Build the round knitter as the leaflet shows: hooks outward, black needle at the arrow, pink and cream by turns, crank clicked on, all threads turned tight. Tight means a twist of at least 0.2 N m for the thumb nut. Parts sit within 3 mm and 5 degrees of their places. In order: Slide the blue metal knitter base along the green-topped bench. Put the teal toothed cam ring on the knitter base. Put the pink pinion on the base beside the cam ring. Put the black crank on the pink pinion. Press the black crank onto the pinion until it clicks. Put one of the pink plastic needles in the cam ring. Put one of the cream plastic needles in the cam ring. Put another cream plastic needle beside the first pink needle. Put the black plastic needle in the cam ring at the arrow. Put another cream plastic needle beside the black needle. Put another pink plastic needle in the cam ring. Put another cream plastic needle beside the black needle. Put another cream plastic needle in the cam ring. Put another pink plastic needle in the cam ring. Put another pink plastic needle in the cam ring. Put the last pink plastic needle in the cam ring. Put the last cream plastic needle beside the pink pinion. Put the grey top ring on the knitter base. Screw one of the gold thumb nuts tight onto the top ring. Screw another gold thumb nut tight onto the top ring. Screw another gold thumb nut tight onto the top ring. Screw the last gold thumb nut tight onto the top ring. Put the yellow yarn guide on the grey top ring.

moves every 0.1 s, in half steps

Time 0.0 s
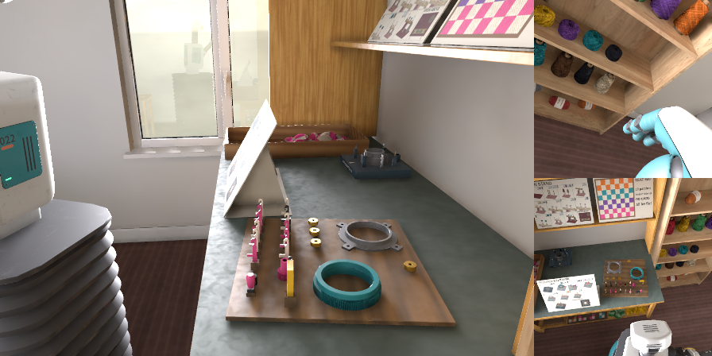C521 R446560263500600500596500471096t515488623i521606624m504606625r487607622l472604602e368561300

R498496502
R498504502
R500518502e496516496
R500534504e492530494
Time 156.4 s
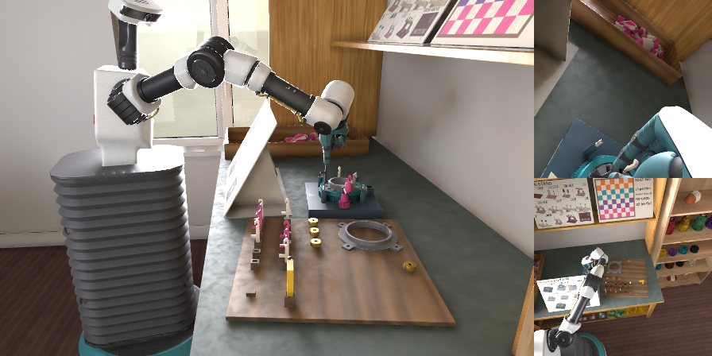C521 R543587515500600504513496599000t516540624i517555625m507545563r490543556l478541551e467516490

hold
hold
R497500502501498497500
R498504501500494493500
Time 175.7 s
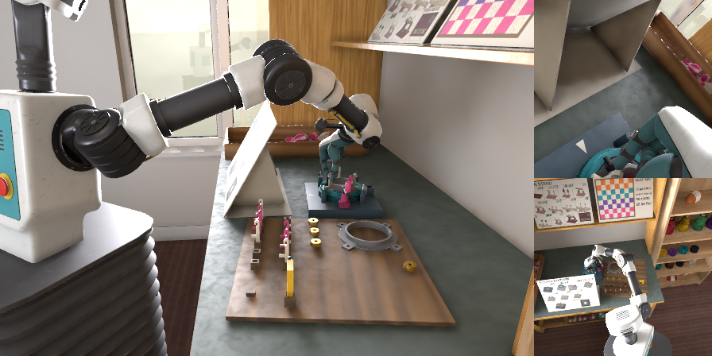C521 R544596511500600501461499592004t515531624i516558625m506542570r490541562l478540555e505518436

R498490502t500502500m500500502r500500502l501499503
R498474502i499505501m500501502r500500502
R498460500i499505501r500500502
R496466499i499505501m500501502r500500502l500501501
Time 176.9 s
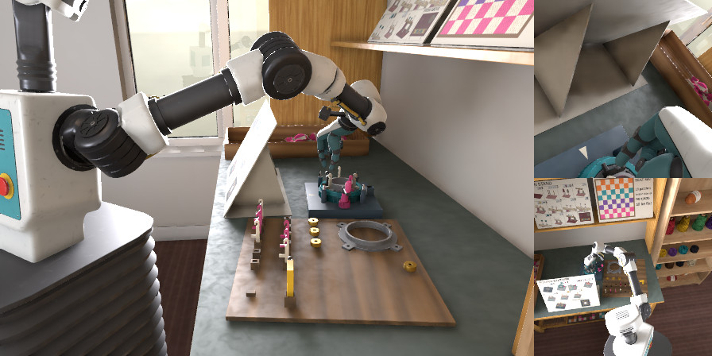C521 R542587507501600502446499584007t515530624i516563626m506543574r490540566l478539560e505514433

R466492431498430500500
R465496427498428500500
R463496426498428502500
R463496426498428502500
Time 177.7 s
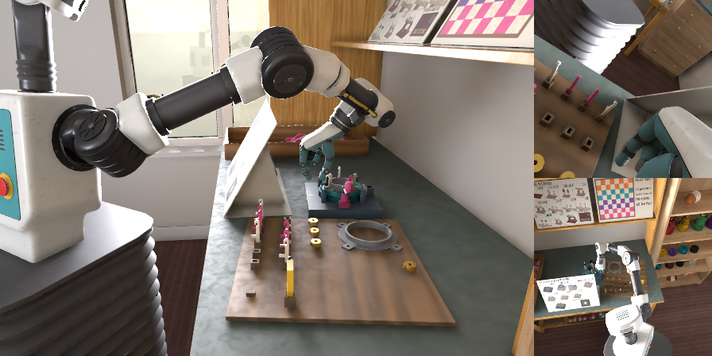C521 R529586479500600501400500506008t515530624i516563626m506543574r490540566l478539560e505512426

R462496432498428500500
R462498432498426500500
R464496431498426500500
R467496429498426500500
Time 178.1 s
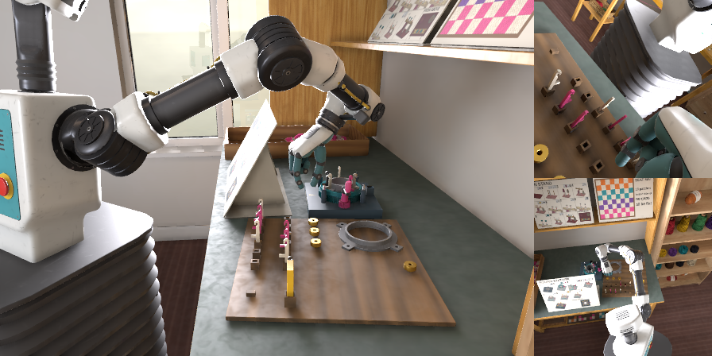C521 R523586467500600501409501459008t515530624i516563626m506543574r490540566l478539560e503508421

R467496427498428500500
R467498427498428500500
R466498425498428500500
R465496427498426500500
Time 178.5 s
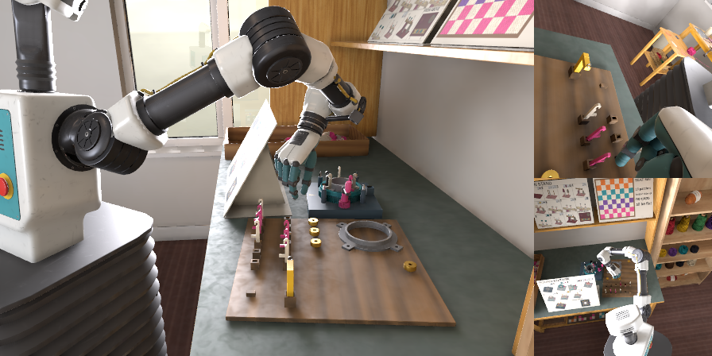C521 R518586454500600501433501425008t515530624i516563626m506543574r490540566l478539560e502506410

R465498429498428500500
R462502430498428500500
R466528441498438500500
R474560459498456500500
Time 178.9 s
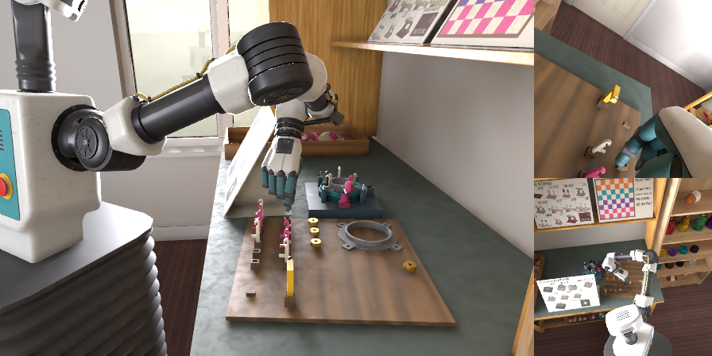C521 R511588439500600501480501402008t515530624i516563626m506543574r490540566l478539560e502514394

R486574479498476500500
R494566492498488500500
R496540499
R496516499
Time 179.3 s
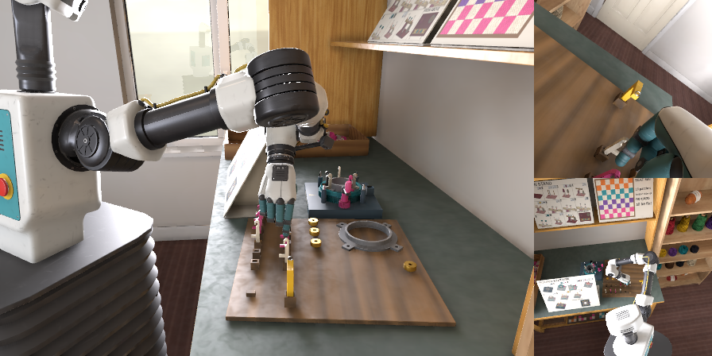C521 R510600437500600500491500400008t515530624i516563626m506543574r490540566l478539560e505520394

hold
hold
hold
hold
hold
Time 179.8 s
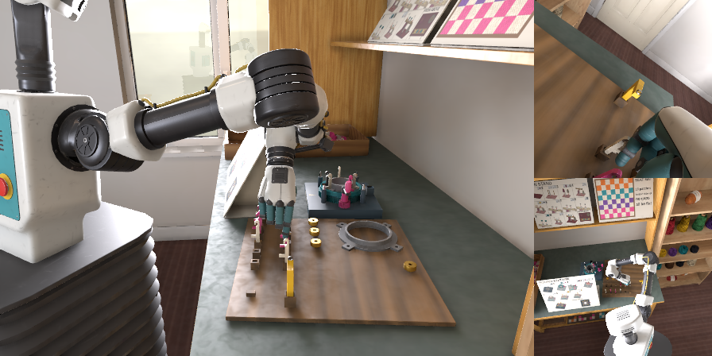C521 R509601436500600500491500400008t515530624i516563626m506543574r490540566l478539560e505520394

R497496503
hold
hold
hold
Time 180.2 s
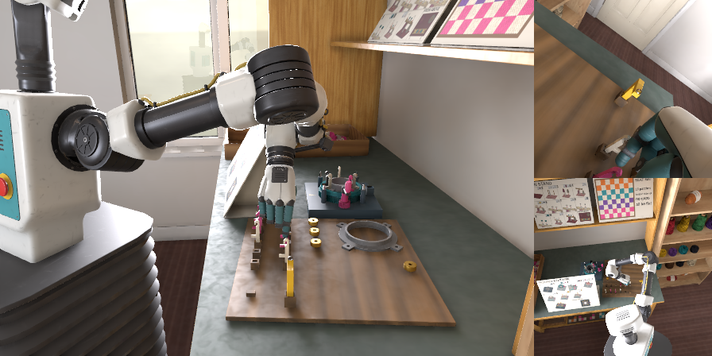C521 R509601437500600500491500400008t515530624i516563626m506543574r490540566l478539560e505519395

Rt500503500i500497500
Rt500506500i500495500
Ri500495500
Rt500505500i501494500
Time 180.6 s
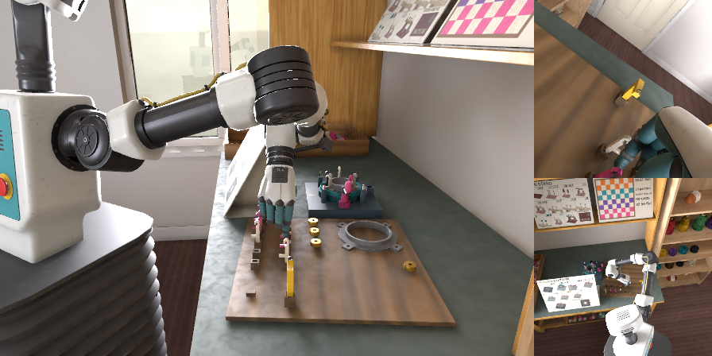C521 R509601437500600500491500400000t515535624i516558626m506543574r490540566l478539560e505519394

Rt500505500i501494500
Rt500505500i501494500
Rt500503500
Rt500504498i500495498r500500499l501500499
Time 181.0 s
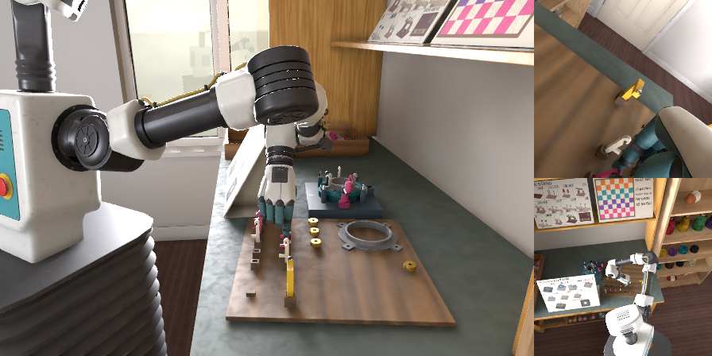C521 R509601437500600500491500400000t515538625i516555627m506543574r490540566l478539560e505519394

Rt501508497i501490496m500500497r500500497l501500498
Rt501512495i502488495l501500497
Rm500500497r500500497
Rt501512496m500500497r500500497l501500497
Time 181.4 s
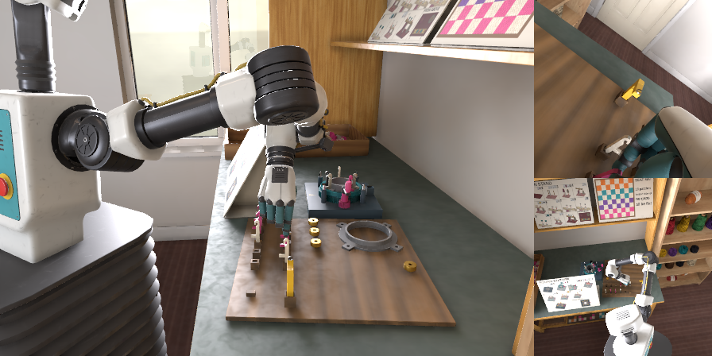C521 R509601437500600500491500400000t515538624i516553626m506543571r490540563l479539557e505519394

Rm500500497r500500497
R498492500m500500497r500500497l500500498
R498486500t502512496m500500497r500500497l500500498
R498478502
